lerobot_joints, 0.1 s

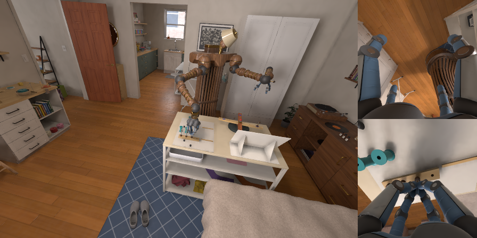R joints 67 87 -111 74 93 -70 10, 656 -635 889, 0 0 -100, 100 -6 0, 2, tips 0 -11 178, 11 0 178, 0 11 179, -11 0 179. L joints 6 87 85 126 -91 -95 30, 251 663 1080, 0 0 -100, 95 -31 0, 195, tips 0 110 179, 110 0 179, 0 -110 179, -110 0 179. Torso joints 359. Base. Camera 1699 -1247 1790, -78 34 -53, 37 93 6
{"right_j1.pos": 67.2, "right_j2.pos": 87.1, "right_j3.pos": -110.7, "right_j4.pos": 73.8, "right_j5.pos": 93.1, "right_j6.pos": -70.4, "right_j7.pos": 9.8, "right_grip.pos": 1, "right_thumb_x.pos": 0.0, "right_thumb_y.pos": -11.2, "right_thumb_z.pos": 178.3, "right_index_x.pos": 10.9, "right_index_y.pos": 0.1, "right_index_z.pos": 178.4, "right_middle_x.pos": 0.0, "right_middle_y.pos": 10.9, "right_middle_z.pos": 178.6, "right_ring_x.pos": -11.0, "right_ring_y.pos": -0.1, "right_ring_z.pos": 178.9, "left_j1.pos": 6.1, "left_j2.pos": 86.5, "left_j3.pos": 85.5, "left_j4.pos": 125.9, "left_j5.pos": -90.6, "left_j6.pos": -94.9, "left_j7.pos": 30.0, "left_grip.pos": 100, "left_thumb_x.pos": 0.0, "left_thumb_y.pos": 109.7, "left_thumb_z.pos": 178.8, "left_index_x.pos": 109.8, "left_index_y.pos": 0.0, "left_index_z.pos": 178.8, "left_middle_x.pos": 0.0, "left_middle_y.pos": -109.8, "left_middle_z.pos": 178.8, "left_ring_x.pos": -109.8, "left_ring_y.pos": 0.0, "left_ring_z.pos": 178.8, "t1.pos": 359.0, "forward.pos": 0.0, "left.pos": 0.0, "turn_left.pos": 0.0}

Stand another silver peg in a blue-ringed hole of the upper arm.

{"right_j1.pos": 67.3, "right_j2.pos": 87.4, "right_j3.pos": -110.5, "right_j4.pos": 74.1, "right_j5.pos": 93.2, "right_j6.pos": -70.7, "right_j7.pos": 9.9, "right_grip.pos": 0, "right_thumb_x.pos": 0.0, "right_thumb_y.pos": -0.3, "right_thumb_z.pos": 171.7, "right_index_x.pos": -5.9, "right_index_y.pos": 0.0, "right_index_z.pos": 167.5, "right_middle_x.pos": 0.0, "right_middle_y.pos": -6.4, "right_middle_z.pos": 168.0, "right_ring_x.pos": 7.3, "right_ring_y.pos": 0.0, "right_ring_z.pos": 167.5, "left_j1.pos": 6.2, "left_j2.pos": 86.5, "left_j3.pos": 85.5, "left_j4.pos": 125.9, "left_j5.pos": -90.6, "left_j6.pos": -94.9, "left_j7.pos": 30.0, "left_grip.pos": 100, "left_thumb_x.pos": 0.0, "left_thumb_y.pos": 109.7, "left_thumb_z.pos": 178.8, "left_index_x.pos": 109.8, "left_index_y.pos": 0.0, "left_index_z.pos": 178.8, "left_middle_x.pos": 0.0, "left_middle_y.pos": -109.8, "left_middle_z.pos": 178.8, "left_ring_x.pos": -109.8, "left_ring_y.pos": 0.0, "left_ring_z.pos": 178.8, "t1.pos": 359.2, "forward.pos": 0.0, "left.pos": 0.0, "turn_left.pos": 0.0}
